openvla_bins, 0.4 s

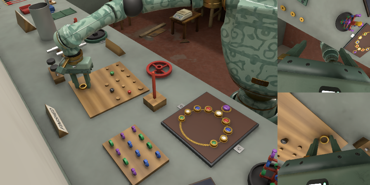R -225 -31 921, 8 74 66, -99 -1 14, 38. L 466 52 432, 9 74 66, -82 -33 47, 110. Base. Camera 1450, -8 -75 -66

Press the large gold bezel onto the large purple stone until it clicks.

128 128 128 127 128 128 1 128 128 128 128 128 128 255 128 128 128
